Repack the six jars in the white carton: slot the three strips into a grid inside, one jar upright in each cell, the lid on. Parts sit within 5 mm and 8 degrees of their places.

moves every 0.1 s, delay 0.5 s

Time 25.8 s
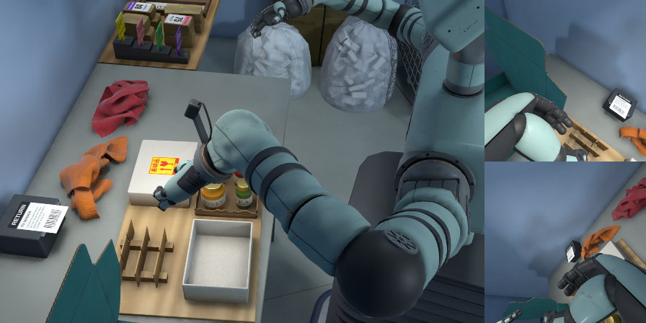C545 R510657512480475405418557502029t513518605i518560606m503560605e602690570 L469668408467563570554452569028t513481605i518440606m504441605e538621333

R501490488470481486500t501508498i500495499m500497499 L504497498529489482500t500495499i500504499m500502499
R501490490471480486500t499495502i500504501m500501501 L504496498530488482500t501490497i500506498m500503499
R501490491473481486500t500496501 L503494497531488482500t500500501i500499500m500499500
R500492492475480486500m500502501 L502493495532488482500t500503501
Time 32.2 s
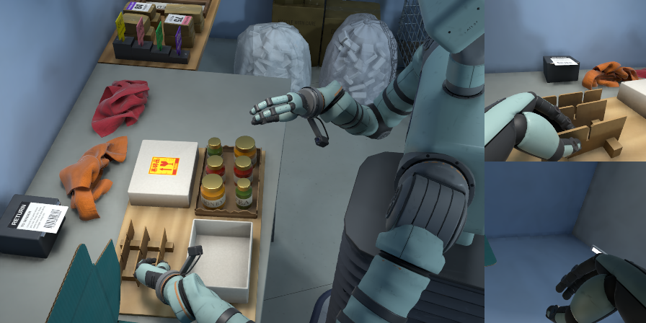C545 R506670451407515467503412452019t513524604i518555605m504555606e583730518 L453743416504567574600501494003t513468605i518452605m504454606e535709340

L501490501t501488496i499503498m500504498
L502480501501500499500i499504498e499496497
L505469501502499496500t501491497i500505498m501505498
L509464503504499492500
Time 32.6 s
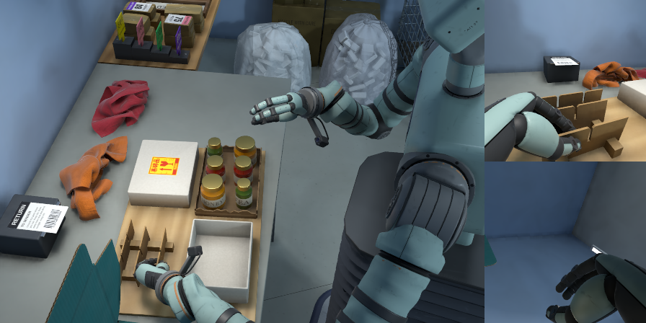C545 R506670451407515467503412452019t513524604i518555605m504555606e583730518 L453743416504567574600501494001t513469605i518456606m503455606e535709340

L514468505507499486500
L518472507510498481500
L520473508512498478500
L522473508512498476500
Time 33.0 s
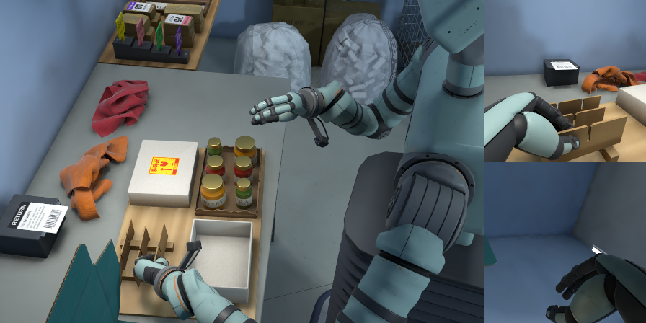C545 R505670451407515467503412452019t513524604i518555605m504555606e583730518 L453737417505566575600499495000t513466604i517454605m503455606e534708339

L523473508512498476500
L523474508512498476500
L524474508512498476500
L524474508513498476500
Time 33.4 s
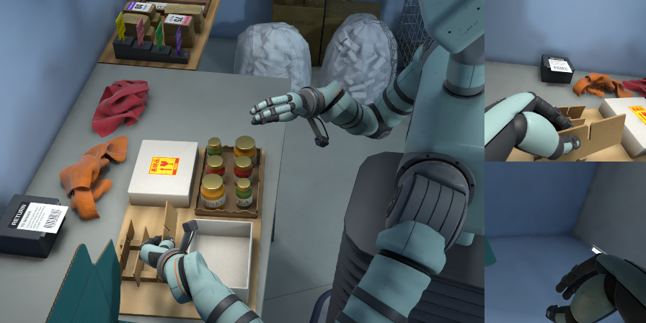C545 R506670451407515467503412452019t513524604i518555605m504555606e583730518 L460724419516553583597477496000t514466604i518454605m504456606e533701334

L523474508513498476500
L524474508512498476500
L524474509512498476500
L524474509512497476500e505500497
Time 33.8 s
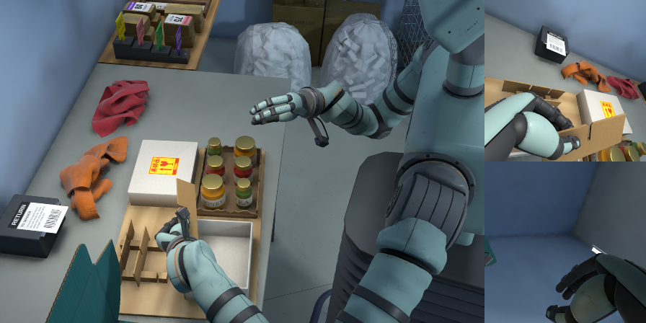C545 R506670451407515467503412452019t513524604i518555605m504555606e583730518 L470712423528528592583444492000t514466604i518454605m504456606e532694330

L525474509512497476500e507501496
L525474509513498476500e506500496
L525474509513498477500e506500496
L524475509512498478500e506501497
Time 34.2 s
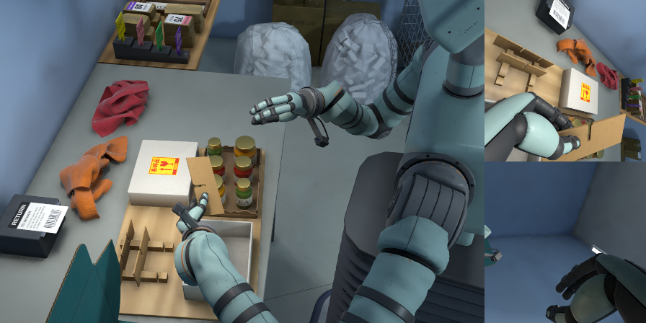C545 R506670451407515467503412452019t513524604i518555605m504555606e583730518 L480700427529498596558421481000t514466604i518454605m504456606e533689327

L521478508510499481500e505502498
L517483506508499485500
L510490504505499491500
L505495502502500497500
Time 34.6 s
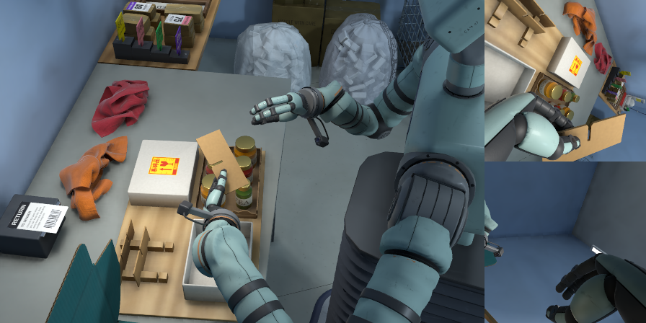C545 R506670451407515467503412452019t513524604i518555605m504555606e583730518 L490688431519470594527410466000t514466604i518454605m504456606e535688325

hold
hold
hold
R501496499502501498500 L501498501500500500500
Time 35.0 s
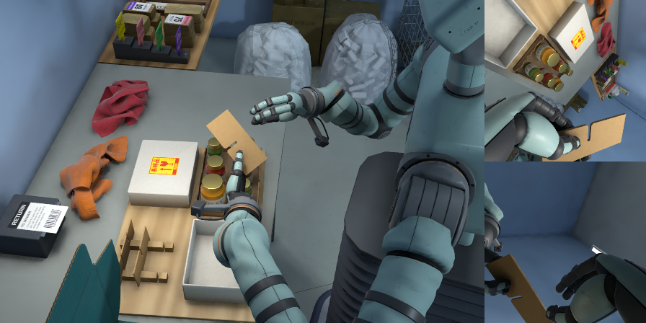C545 R506670451407515467503412452019t513524604i518555605m504555606e583730518 L498679434506453588505412453000t514466604i518454605m504456606e538688324

R499495498504503494500
R492497496504503493500
R485499494504503494500t500503500i500497500m500497500 L502499500
R482501495503502496500t500505500i500495500m500494500
R483502496i500495500
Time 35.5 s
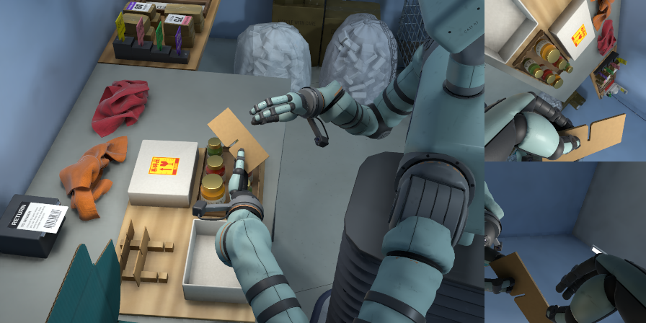C545 R505670451407515467503412452019t513524604i518555605m504555606e583730518 L498679434505452588503412452000t514466604i518454605m504456606e538688324

R489502498t500505500i500494500m500494500
R497500500t500504500i500494500m500494500
R501499500t500504500i500494500m500494500
Rt500504500i500494500m500494500
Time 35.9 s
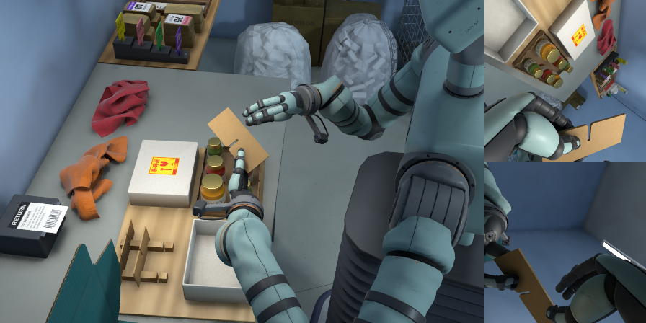C545 R501669449407525473493416446018t513524604i518555605m504555606e576728514 L498679434505452588503412452000t514466604i518454605m504456606e538688324

Rt500504500m500496499
Rt500502499i500497499m500499499 Lt499491497i500507497m500503498
Rt500507497i499496498m500498498
Rt501510496i499494497m500497498
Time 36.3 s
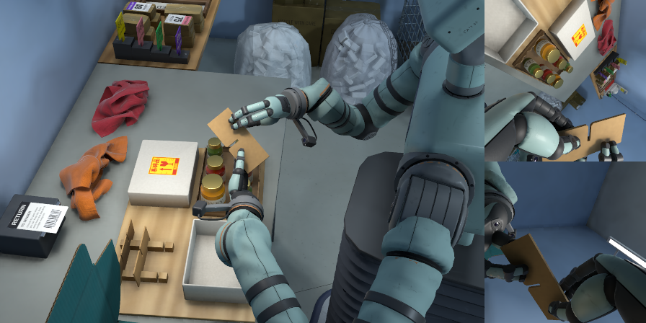C545 R496671447408527473492417445006t513530604i518548606m504548606e573727513 L498679434505452588503412452000t514466604i518454605m504456606e538688324

Lt499493498i499504498m500502499
Lt500498500i499501500m500501500
R501498501 Lt500501500i500499500m500499500
Lt500501500i500499500m500499500
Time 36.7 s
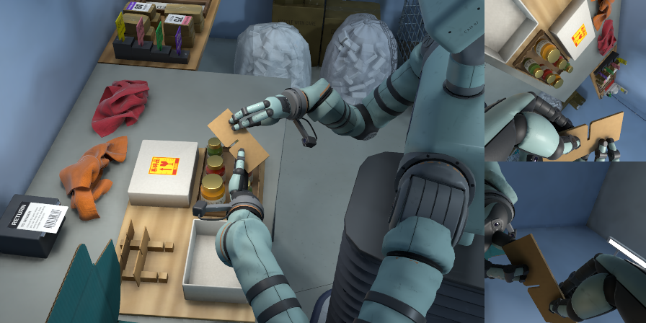C545 R496671447408527473492417446000t513531605i518544606m503544606e573727513 L498679434505452588503412452000t514466604i518455605m504456606e538688324

Lt500502500i500498500m500498500
Lt500502500i500498500m500497500
Lt500506500i500494500m500493500
Li500495500m500493500
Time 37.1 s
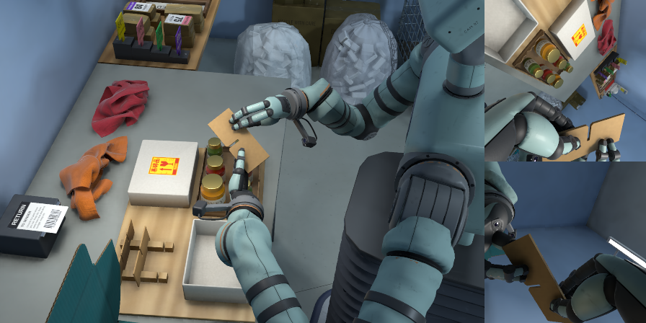C545 R496671447407527473492417446000t513532604i517544605m503544605e573727513 L498679434505452588503412452000t513467605i518454605m504456606e538688324

hold
Lt499502500
hold
hold
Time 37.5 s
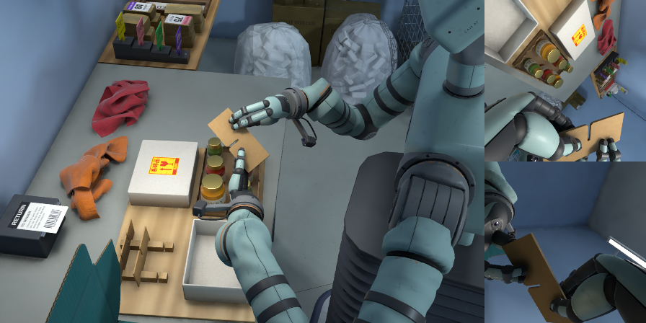C545 R496671447407527473492417446000t513532604i517544605m503544605e573727513 L498679434505452588503412452004t513469605i518452605m504454606e538688324

R502499501 L500499500
R505497503 L497501498
R508495504e500499506 L493503496
R506497504502500499500e497496509 L488505493499500501500
R502500503504500497500e492492513 L484508491498501503500
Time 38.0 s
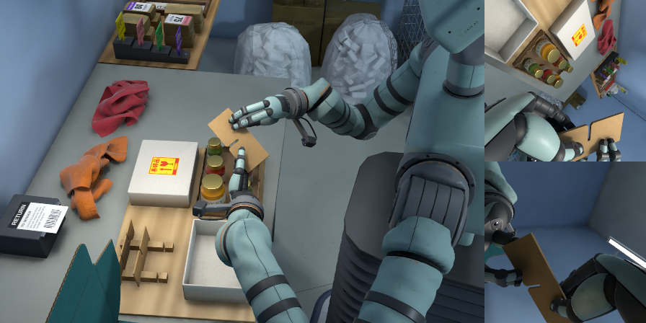C545 R496671447407527473492417446000t513532604i517544605m503544605e573727513 L498679434505452588503412452015t513474605i518447605m504447606e538688324

R498505503508500492500e483484520 L482511492494503508500
R494511502512500488500e477478522 L481512495490505513500
R491514502516500484500e472473519 L478514496487507516500
R490516502519499482500 L476516495484508519500
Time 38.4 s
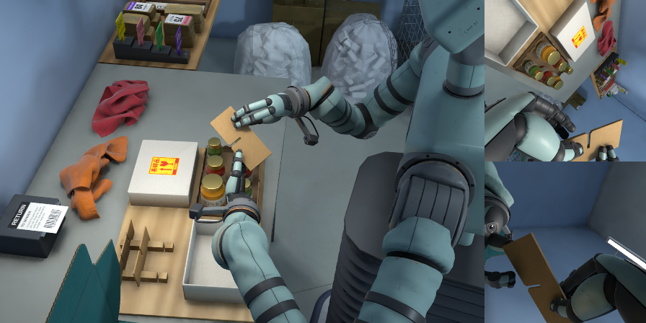C545 R497670448408527473492416446000t513532604i517544605m503544605e573727515 L496680433505452588503412452015t513474605i518447605m504447606e538689324

R490516502520499482500 L475517494484508520500
R489517502520499481500 L475517494484508520500
R489519502519498481500 L476517495483508520500
R489521505517496482500 L476516495483508521500
